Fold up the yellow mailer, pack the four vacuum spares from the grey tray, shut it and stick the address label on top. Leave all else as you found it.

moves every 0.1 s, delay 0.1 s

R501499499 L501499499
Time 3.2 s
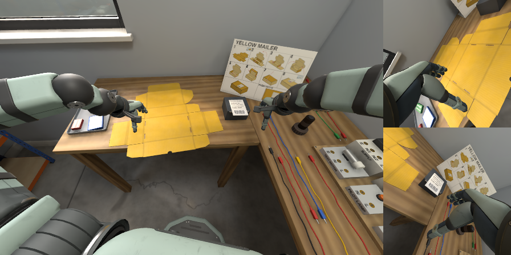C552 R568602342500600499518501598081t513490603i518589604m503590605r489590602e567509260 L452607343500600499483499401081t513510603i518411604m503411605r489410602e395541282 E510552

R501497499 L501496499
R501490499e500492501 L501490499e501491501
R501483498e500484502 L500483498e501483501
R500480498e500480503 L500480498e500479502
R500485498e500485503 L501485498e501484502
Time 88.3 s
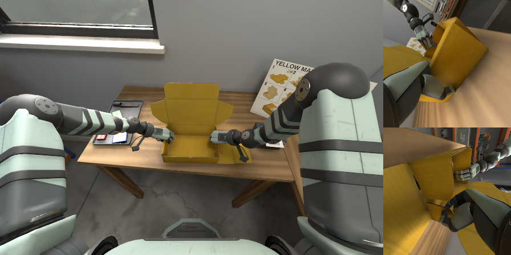C552 R531645347503581559400500506000t515532591i516543592m505538553r492536547e562540302 L473652347516597518401516501007t510473604i517455603m504453602r490453601e419556303 E500552

L504512499t504483494
L503515499t504484495
L502516499t504484495m500499501
L502517498t504484495
L502518498
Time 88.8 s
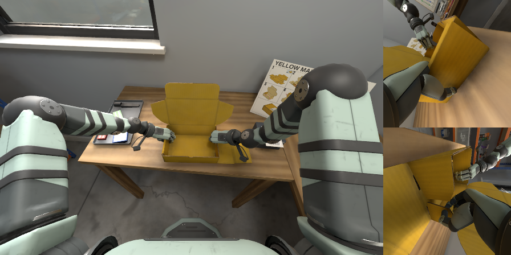C552 R531645347504581559400500506000t515532591i516543592m505538553r492536547e562540303 L474653348517597518401517501010t510475604i517454603m504451604r490452602e420558304 E500552

Lt504485496
L501518498
L501518498
hold
hold
Li500500501
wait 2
L500513498506500502500t504476492i500504498m500502499r500501500
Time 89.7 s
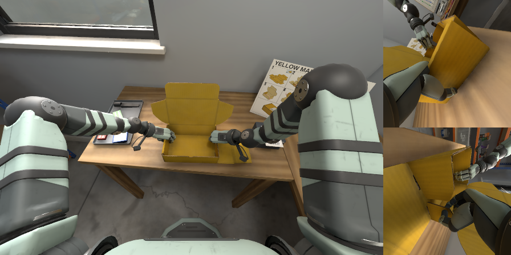C552 R531645348504581559400500506000t515532591i516543592m505538553r492536547e562540304 L474653349518597518402518502012t510476604i517454604m504450604r490453602e420558305 E500552

L499508498511498506500t506468486i500509495m500504497r500502499
L498504497514498507500
L498500496514498507500t504469485i500511495m500505498r500504498
L499500496510499504500
Lt502471486i499511495m500505499
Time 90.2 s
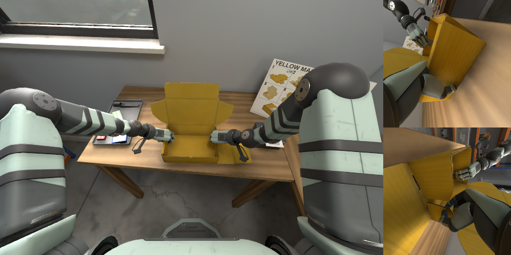C552 R531644347503581558400500506000t515532591i516543592m505538553r492536547e562540302 L472652347505594533400506500004t514471604i518454603m504453602r490453602e422550302 E500552

L500500498504501499500i498512495
hold
hold
hold
Li498512494
hold
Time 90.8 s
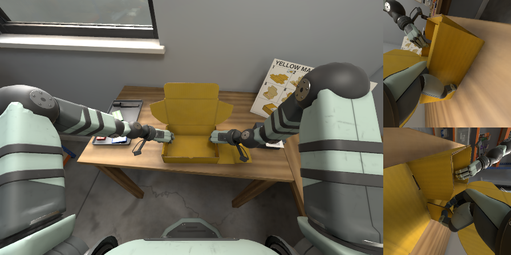C552 R531644346503581558400500506000t515532591i516543592m505538553r492536547e562540301 L472652347505594535400505500004t514471604i518454604m503453603r490453602e422550301 E500552

hold
L500502500t500476489i501510496m500504498
L501505501t499479491i502508497m500503499r500502499
L501508502t499481492i501506497m500502499
L501511502t498482493i500505498m500501499r500501500
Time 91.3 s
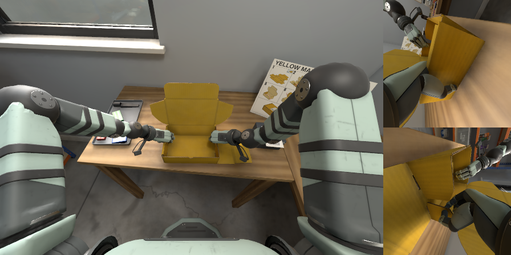C552 R531645347503581559400500506000t515532591i516543592m505538553r492536547e562540302 L473652348505594535400506500005t514471604i517455603m503454603r489453601e422551302 E500552

L501513502t500483494i500503499m501500500
L500515502t500483494m500499500
L500516502t500484494i500502499
L500517502
Lt500484495
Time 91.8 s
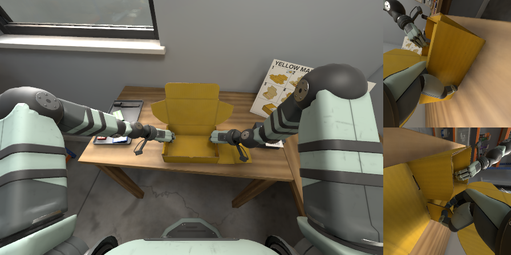C552 R531645348504581559400500506000t515532591i516543592m505538553r492536547e562540304 L473652349506593535400506500006t514473604i518455603m503453603r489453602e423552304 E500552

L499517502t500484495m500500501
Li500501500
Lt500484495
L499517501t500484495
Rt503516490i504483484
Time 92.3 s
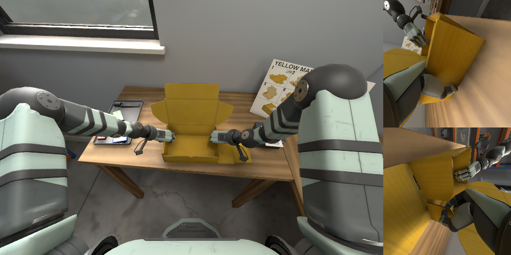C552 R531645348503581559400500506000t515532591i516543592m505538553r492536547e562541304 L473653349505593536400506500007t514473604i517455603m503453604r489454602e423552304 E500552

hold
hold
hold
R496501503 L494508500
R491501503 L489500498
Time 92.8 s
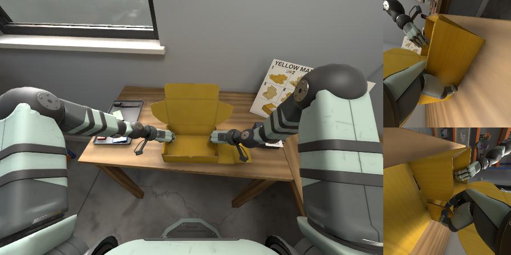C552 R531645348503581559400500506000t515532591i516543592m505538553r492536547e562540304 L473653349505593536400506500007t514473604i517455603m503453604r489454602e423552304 E500552

R488501503 L485499499t500486495
R487500500 L484498499i500503499r500502499
R487500499 L485498499
R489500499 L488498499
R494500500 L494498500
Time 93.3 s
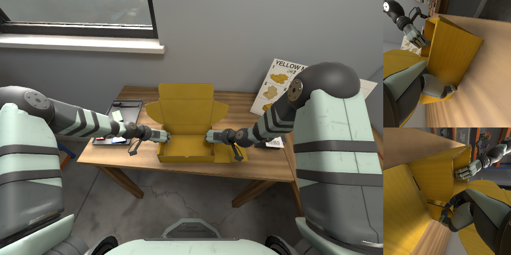C552 R525645347503581558400500506000t515532590i516543592m505538553r492536547e557539302 L466652348504593536400505500006t514472604i518454604m503452604r489453602e419550300 E500552

L499498500
hold
hold
R500499498t502513493i503486489 L501497498t500490497r501501500
R500498497t501504498i501495497 L500495497t500497499i500501500r500501500
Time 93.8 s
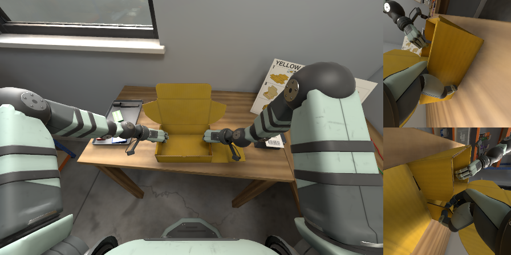C552 R524645347503581559400500506000t515532590i516543592m505538553r492536547e556539302 L465652348505593536400505500006t514472604i518454604m503452604r489453602e418550300 E500552

R500499497t500499500i500501500 L500495497t500501500i500499500r500499500
R500498496i500501500 L500494496t500499500r499500500
R500487489 L499479491t500499500m500499500r500499500
R503475482498500501500 L500461484500500500500
R517473483489499503500t500498500i500501500 L511454481495498500500t500501499i500498500m500497500r500498500
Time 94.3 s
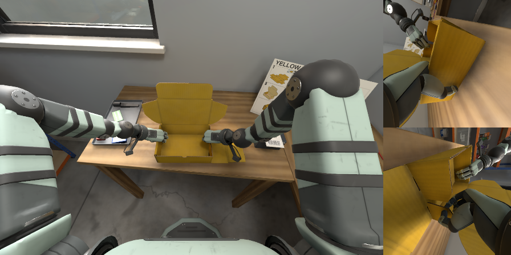C552 R524642345504581558400500506000t515530591i516545592m505538553r492536547e556537300 L465647346506593537400506501009t514474605i518453604m503452604r489452602e417546297 E500552

R534479489478498506500t500494501i499506500m500500501r500500501 L526457484488495501500t500504499i500496500m500495500r500495499
R547488499471497507500t499490500i498513499m500499504r500499504 L544469493481493501500
R553496505469496507500t499488499i498513499m500498506r500497505 L555484500476491502500r500497500
R555509508471497505500t499489500i498512500m500499506r500498506 L548509503480492501500t500501500i500497500m500498500r500496500
R554520508475497503500t498489500i499510500m500500505 L533529502487494501500t499499501i500497501m500498501
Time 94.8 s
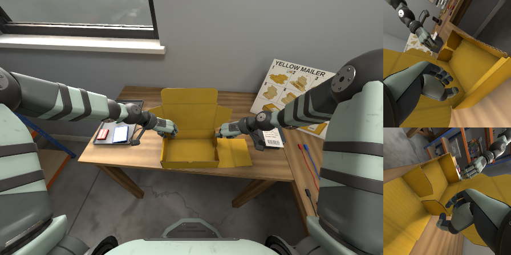C552 R543634342492598519400491504014t514520591i514557591m505536558r492534551e575536297 L483630341501600510401502488017t514478604i518449604m503447604r489447602e430533296 E500552

R544534507485498499500t499490502i499510500r500500503 L517541499494497500500i500497501m500498501
R531542507494500495500t499493501m500500502r500500502 L508542498t499499500i500498501
R514541504t499497500 L502537498r501499501
R504534501t499500499m500500501 L499530499i500499500
R500519499 L498517499
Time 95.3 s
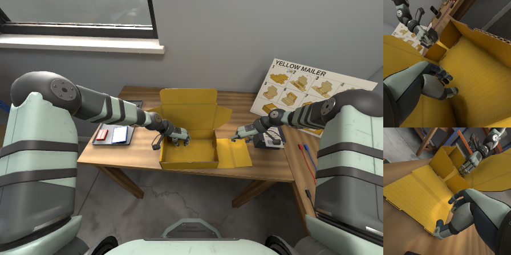C552 R560651344494600499400494504030t513509592i513568591m505536562r492534555e583554301 L490648340500600502401500484019t513477604i518445605m503445605r489444602e436546304 E500552

R499506499t501501499 L499505499e497509503
hold
hold
hold
hold
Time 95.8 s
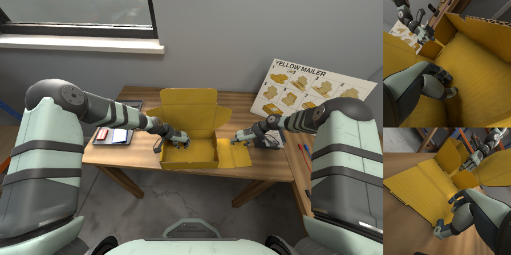C552 R561656345495600500400495504029t513510591i513568591m505536562r492534555e584559303 L490652340500600502401501484019t513477604i518445605m503445605r490443602e435549305 E500552

R499498499
R498498498 L500500499
hold
hold
hold
L499502500
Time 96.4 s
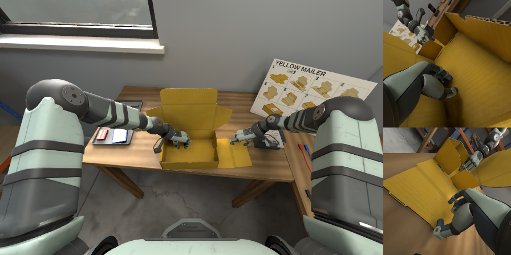C552 R560656344495600500400495504029t513510591i513568591m505536562r492534555e583558303 L490653340500600502401500484019t513477604i518445605m503445605r490443602e436549305 E500552

L499506500
L499509499
L499510499
L499512499
Lt499499501
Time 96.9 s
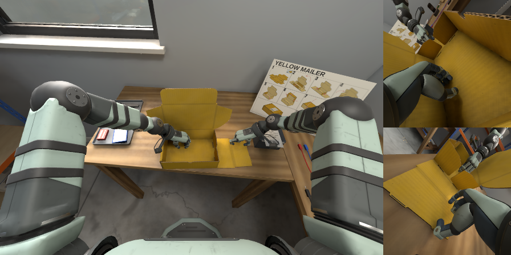C552 R560656345495600500400495504029t513510591i513568591m505536562r492534555e584559304 L490654342500600503401501484020t513478604i518445605m503445605r490443602e436551307 E500552

R500500501 L498511499t500498500i500501500
Lt500493499i500503499m500502499
Lt500491498i500504499
hold
L499511498
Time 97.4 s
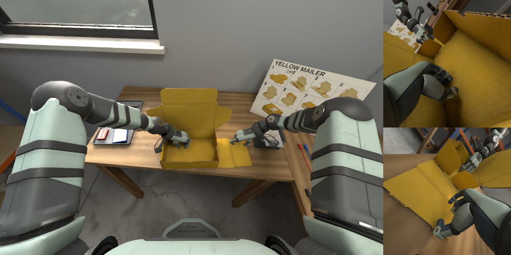C552 R560656345495600500400495504029t513510591i513568591m505536562r492534555e584559304 L490654342499600502401500484017t514476603i518448604m503446604r490443602e437551307 E500552

L499506498499501499500
L498497497
L493493495499504499500
L484493491499509499500t499506502i500496501m500498501
L479496489499510499500t499507502
